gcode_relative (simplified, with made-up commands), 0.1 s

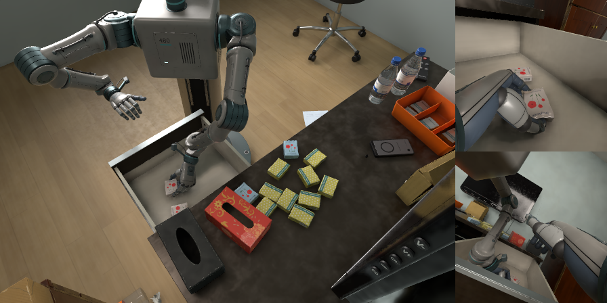R 211 -181 656, 42 66 -63, 51 40 76, 0, tips 65 96 79, 22 70 106, 5 73 112, -12 68 107, -31 62 93. L 401 -57 412, 26 -64 -72, -92 -38 1, 36, tips 15 -6 122, 15 -78 123, 7 -36 85, -9 -31 77, -18 -32 69. Camera 958 257 1555, -55 -7 -83, -8 100 -3

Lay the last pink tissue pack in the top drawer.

T2 G91 G1 X-0.3 Y1.1 Z7.2 A0.0 B0.0 C0.0 S54.2
T2 M100 (index) 0.5 -2.3 -0.5
